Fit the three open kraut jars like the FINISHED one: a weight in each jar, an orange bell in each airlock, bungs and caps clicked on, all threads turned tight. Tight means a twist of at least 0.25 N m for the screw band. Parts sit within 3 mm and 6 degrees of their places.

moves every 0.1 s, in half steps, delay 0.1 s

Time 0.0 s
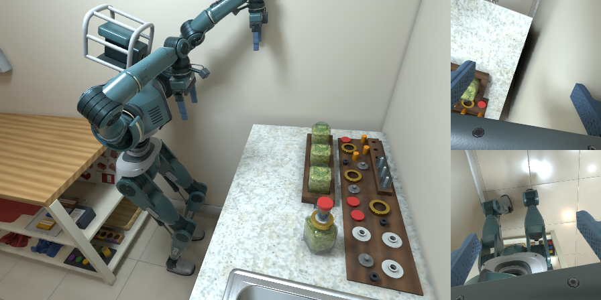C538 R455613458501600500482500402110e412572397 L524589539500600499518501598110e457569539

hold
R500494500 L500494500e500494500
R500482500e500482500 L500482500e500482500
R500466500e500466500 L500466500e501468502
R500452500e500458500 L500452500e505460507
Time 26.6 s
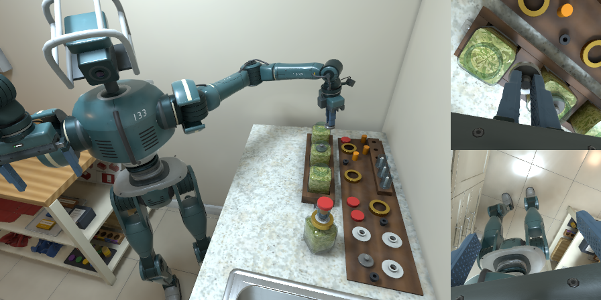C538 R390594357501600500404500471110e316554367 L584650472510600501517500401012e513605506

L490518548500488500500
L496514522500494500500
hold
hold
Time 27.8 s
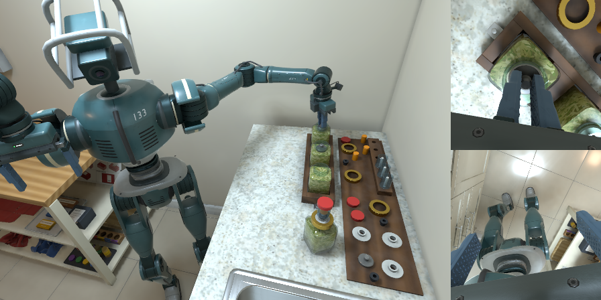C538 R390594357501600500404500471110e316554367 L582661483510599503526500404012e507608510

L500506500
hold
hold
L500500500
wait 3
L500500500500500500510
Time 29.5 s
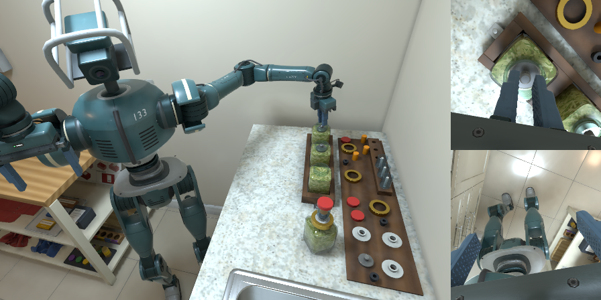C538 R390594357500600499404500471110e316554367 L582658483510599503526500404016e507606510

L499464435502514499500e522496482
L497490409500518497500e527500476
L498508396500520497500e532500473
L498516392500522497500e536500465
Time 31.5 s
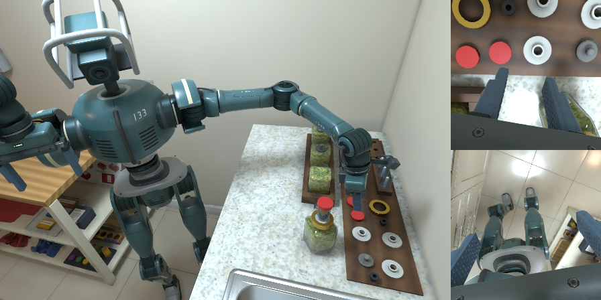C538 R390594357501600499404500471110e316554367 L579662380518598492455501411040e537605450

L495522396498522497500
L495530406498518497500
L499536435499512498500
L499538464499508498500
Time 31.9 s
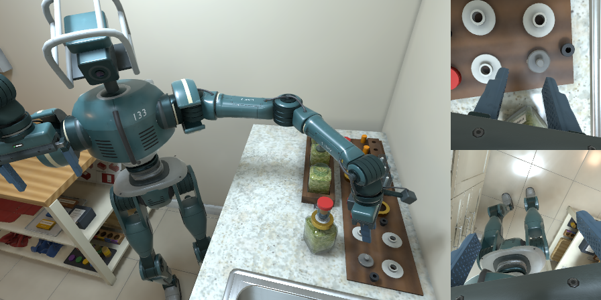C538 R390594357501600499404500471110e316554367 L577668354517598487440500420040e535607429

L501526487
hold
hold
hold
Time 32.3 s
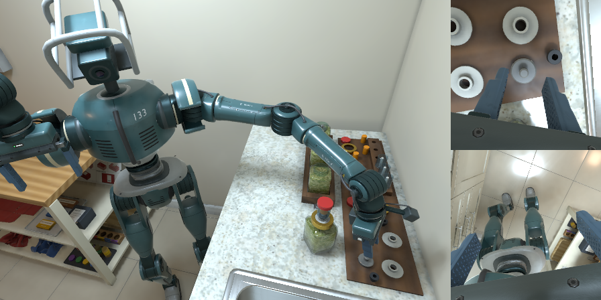C538 R390594357501600499404500471110e316554367 L577673350517597486437500422040e533610423

L500518500500500500480
L500538500
L500548500
L500546500
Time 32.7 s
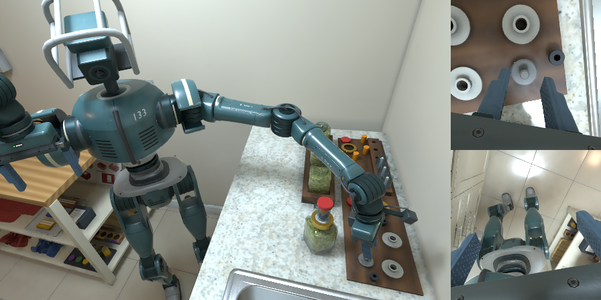C538 R390594357501600499404500471110e316554367 L577677350517597486437500422031e532611423

L499536498
L499528498
L500516500
hold
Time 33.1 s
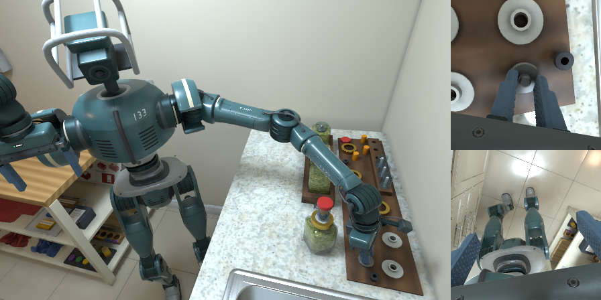C538 R390594357501600500404500471110e316554367 L577685349517597486437500422020e531615421

hold
L500498500500498500480
hold
L500500500
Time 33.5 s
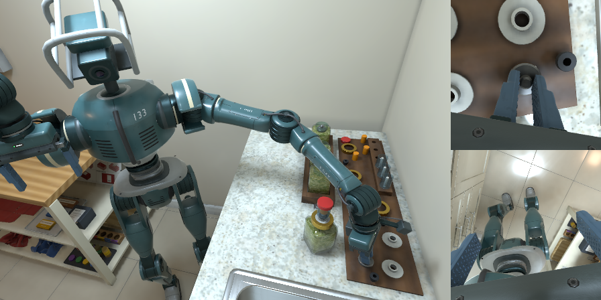C538 R390594357501600500404500471110e316554367 L577686350518597486438500422014e531615421

hold
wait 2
L500472500
L500442500
L501414502
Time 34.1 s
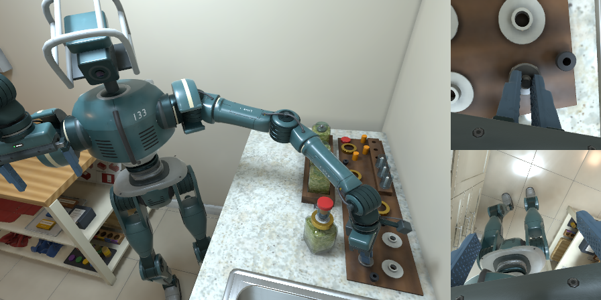C538 R390594357501600500404500471110e316554367 L577686350518597486438500422012e532614421

L499404506
L497402519500498500500
L492408535500494500500
L490424558500490500500
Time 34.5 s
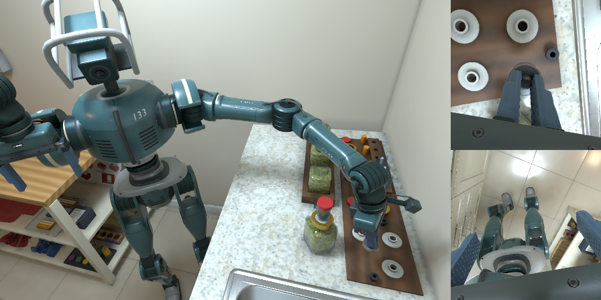C538 R390594357501600500404500471110e316554367 L577665351518597486438500422012e534607426

L485442576501488502500
L483464590501486502500
L480482597501484502500
L479492600500484500500
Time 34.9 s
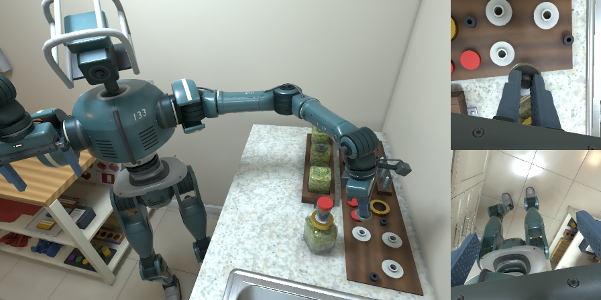C538 R390594357501600500404500471110e316554367 L575652364519597487444500417012e537603443

L478496601501484502500
L478500601501484502500
L481500601501484502500
L481500601501482502500
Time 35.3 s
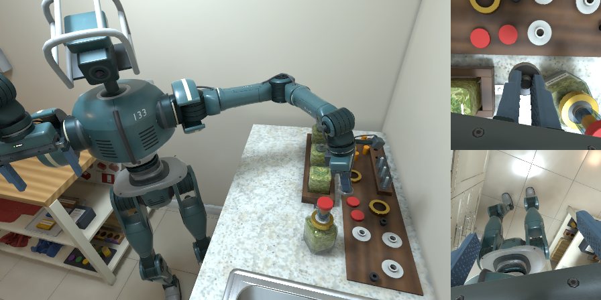C538 R390594357501600500404500471110e316554367 L570650385521597490454501411012e536603465

Re500500500 L479500600501482502500e469510588
L480502597500484500500e464514584
L481504589498486501500e462512575
L485512566501490502500e469504556
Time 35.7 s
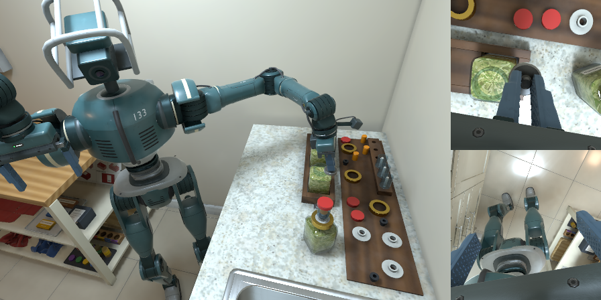C538 R390594357501600500404500471110e316554367 L565649409522597493467501406012e529605484

L491516540501494502500e480504531
L497512519
L499506506500498500500
hold
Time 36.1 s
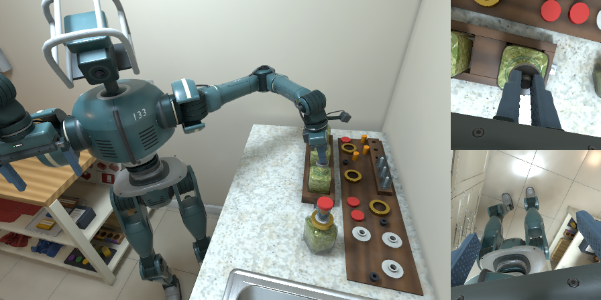C538 R390594357501600499404500471110e316554367 L563652419522597494472501404012e524606492

hold
L500514500
L500528500
L500536500
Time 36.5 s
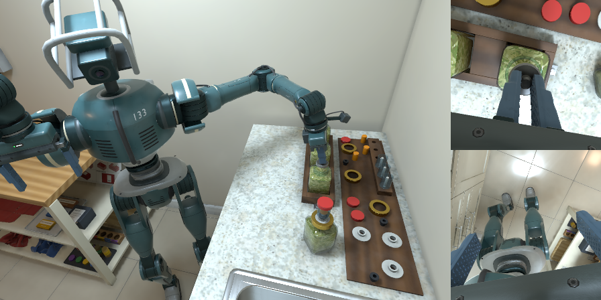C538 R390594357501600500404500471110e316554367 L563653419522597494472501404012e524606492

L500534500
L500532500
L500528500
L500518500
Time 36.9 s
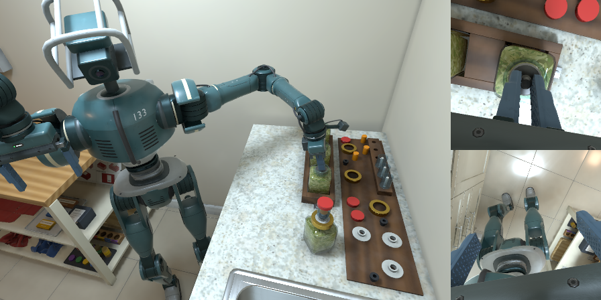C538 R390594357501600500404500471110e316554367 L563661419522597495473501404012e524606492

hold
hold
hold
L500502500500500500510
L500502500500500500504
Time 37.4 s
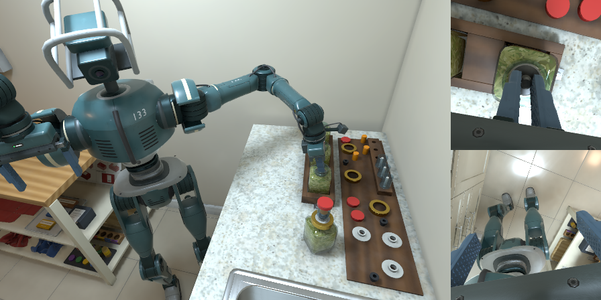C538 R390594357501600500404500471110e316554367 L563663419522597494473501404012e524605492

hold
hold
hold
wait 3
L500474497
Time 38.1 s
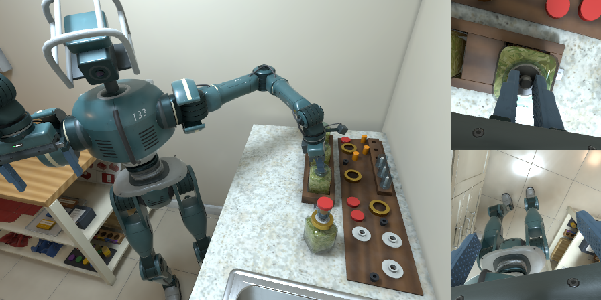C538 R390594357501600500404500471110e316554367 L563663419522597494473501404016e524605492

L503450493500502500532
L508452480500506497500
L516470460498510494500e517506471
L530488431495516489500
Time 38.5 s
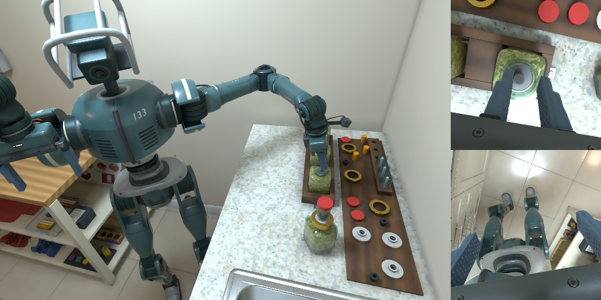C538 R390594357501600499404500471110e316554367 L564655417523597494471501404028e525605491

L539500409494522485500
L541504398493526483500
L543502394493526483500
L543504394491526484500
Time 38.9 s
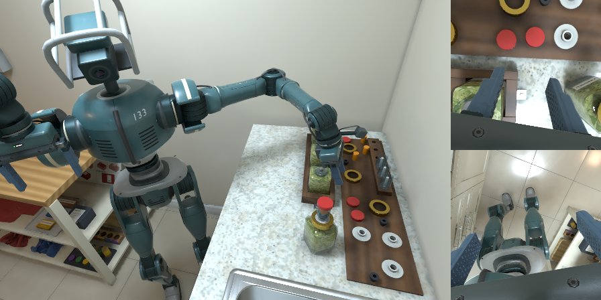C538 R390594357501600499404500471110e316554367 L572654397531594484455500411048e531605479

L542504393489526484500
L542504393489526484500
L542502393489528484500
L542502393487528485500
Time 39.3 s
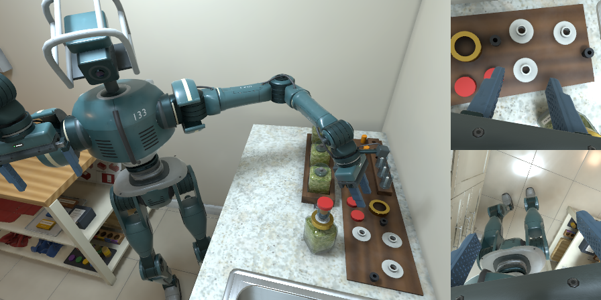C538 R390594357501600499404500471110e316554367 L581655374537588471438500421048e536604463

L540504394486526488500e507500422
L538514398486524488500e503502417
L536528404486522488500
L528552424489518491500
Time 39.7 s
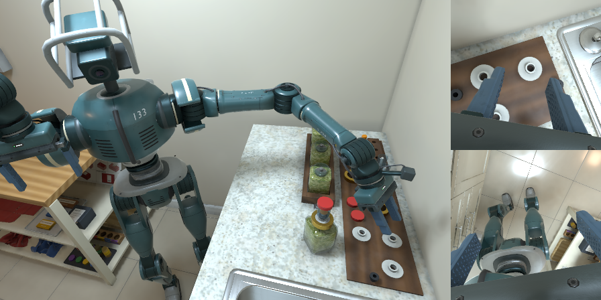C538 R390594357501600499404500471110e316554367 L590658352537582456425499434048e537604446

L519572447493514493500
L512570475
L505556489496502498500
L502532499
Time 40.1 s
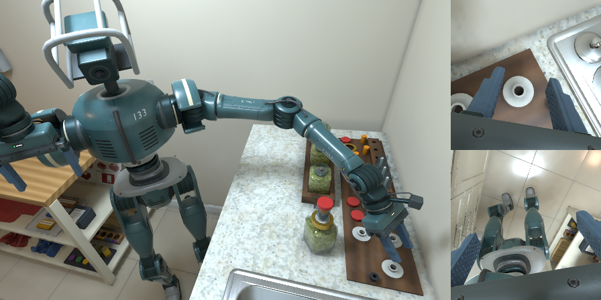C538 R390594357501600500404500471110e316554367 L593671342537578450420499441048e536610433

hold
hold
hold
L502520499502500499483
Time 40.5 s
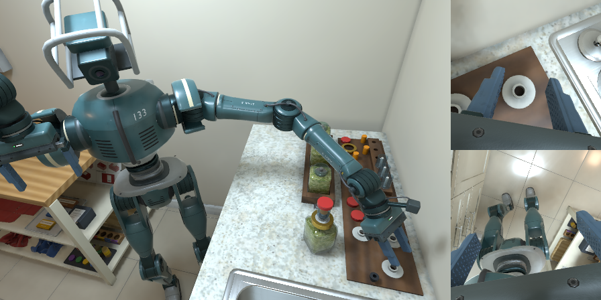C538 R390594357501600499404500471110e316554367 L593674342537578449420499441048e535612432

L502540499
L499552498
L500550500
L500542500
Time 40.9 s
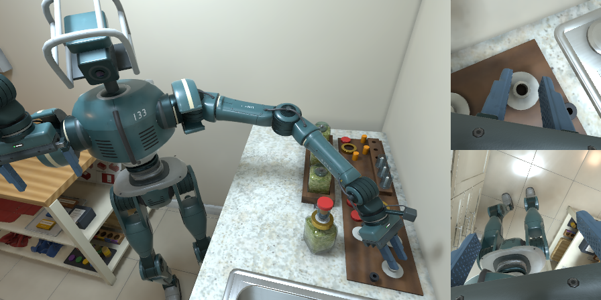C538 R390594357501600500404500471110e316554367 L594682342537578449420500441031e534615430

L500532500
L500516500
L498506501
hold
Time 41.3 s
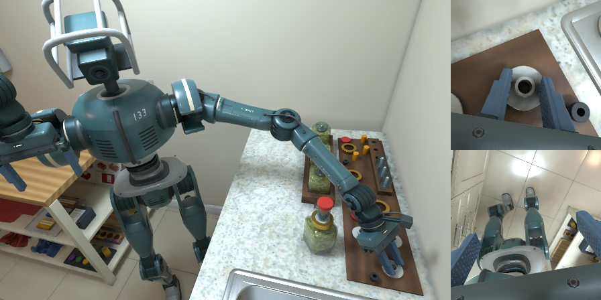C538 R390594357501600500404500471110e316554367 L594688342537578449420500441031e533618428

L500500500500500500480
hold
hold
hold
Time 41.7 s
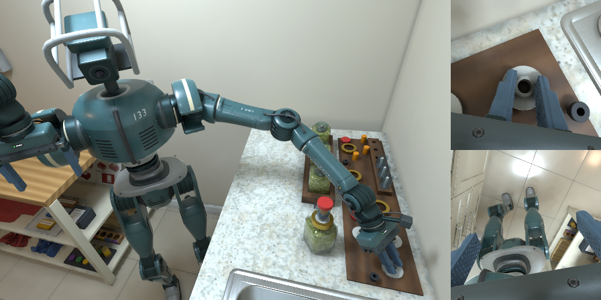C538 R390594357501600500404500471110e316554367 L593688342537578449420500441022e533618428

hold
hold
L500466500
L500432500
L499406506
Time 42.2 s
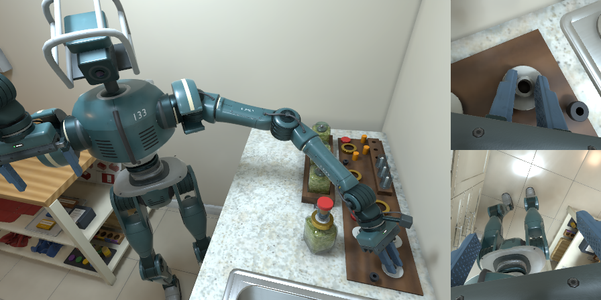C538 R390594357500600500404500471110e316554367 L593685342537578449420500441021e534617429

L495398511
L491396526500496500500
L483406546500492500500
L473428570498490501500
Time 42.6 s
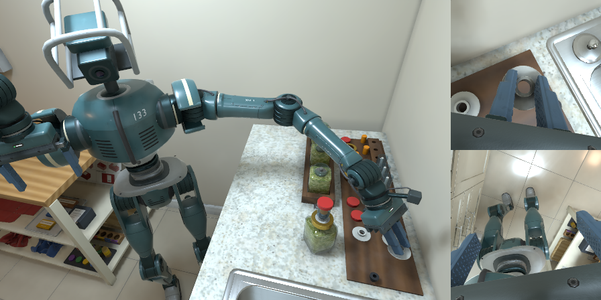C538 R390594357501600500404500471110e316554367 L592664344538578450420500440021e536608437

L467452589500488503500
L462474600501486502500
L460490604501484502500
L460498606500484500500
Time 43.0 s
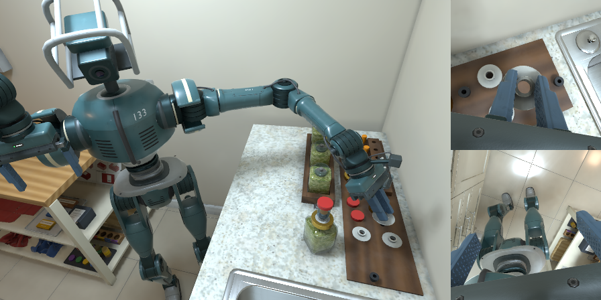C538 R390594357501600500404500471110e316554367 L587653359542578452425500434021e537605458

L460500606501484502500e472500600
Re500504500 L460502606501484502500e466506595
L460502604501484502500e457506591
L458500605501486502500e453502589
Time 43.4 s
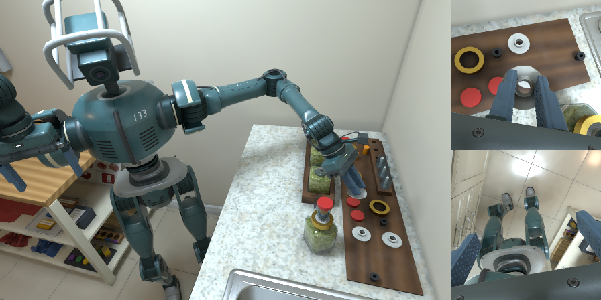C538 R390594357501600500404500471110e316555367 L577651385548578459435500424021e531605480

L460502606501486502500e444502588
L460502604500484500500e438504585
L464506596500486500500
L473514573501490502500
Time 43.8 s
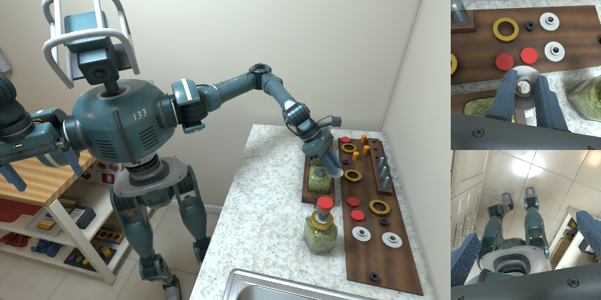C538 R390594357501600500404500471110e316554367 L569651407552577464444500417021e519606499

L483520549501492502500
L492514523
L496506508
hold
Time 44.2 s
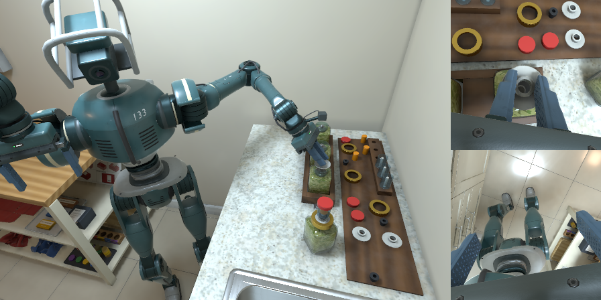C538 R390594357501600500404500471110e316554367 L564654418554577468449500414021e511605507

hold
L500510500
L500518500
L500522500
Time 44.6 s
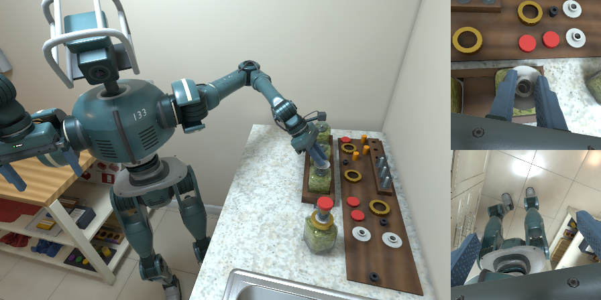C538 R390594357501600500404500471110e316554367 L564654418554578468449500414021e511605507

L500520500
L500512500
hold
hold
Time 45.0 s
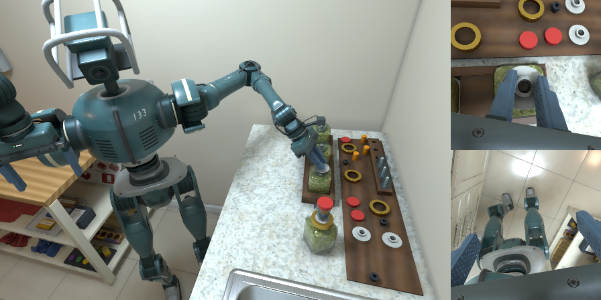C538 R390594357501600500404500471110e316554367 L564658418554577468449500414021e511605507

L500502500501500502510
L500502500500500500508
hold
L500500500500500500500
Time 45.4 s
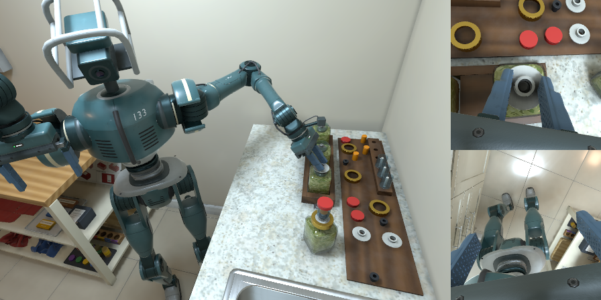C538 R390594357501600500404500471110e316554367 L564658418554578468449500414031e511605507

hold
hold
hold
L502478499
L503458493501500502519e505500497
